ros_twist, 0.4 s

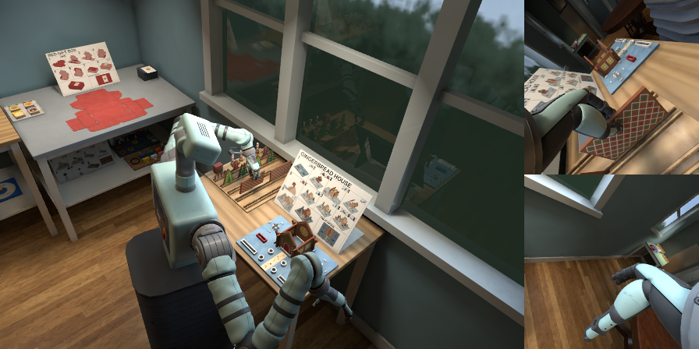R 307 -515 279, 0 0 -100, 70 -71 0, 81, tips 13 -10 103, 18 89 104, 3 90 105. L 415 304 123, -1 2 -100, -28 96 2, 3, tips 13 -33 105, 19 -48 107, 3 -48 107. Base. Camera -182 -951 1297, 35 68 -64, 91 -42 5

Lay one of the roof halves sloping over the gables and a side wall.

right_twist: {linear: {x: 0.000, y: -0.001, z: 0.000}, angular: {x: 0.00, y: 0.00, z: 0.00}}
right_gripper: {position: 0.081}
right_thumb: {thumb_x: 0.000, thumb_y: 0.000, thumb_z: 0.000}
right_index: {index_x: 0.000, index_y: 0.000, index_z: 0.000}
right_middle: {middle_x: 0.000, middle_y: 0.000, middle_z: 0.000}
left_twist: {linear: {x: 0.016, y: -0.184, z: 0.054}, angular: {x: 0.32, y: 0.10, z: 0.00}}
left_gripper: {position: 0.000}
left_thumb: {thumb_x: 0.000, thumb_y: 0.000, thumb_z: 0.000}
left_index: {index_x: 0.000, index_y: 0.000, index_z: 0.000}
left_middle: {middle_x: 0.000, middle_y: 0.000, middle_z: 0.000}
cmd_vel: {linear: {x: 0.000, y: 0.000}, angular: {z: 0.000}}
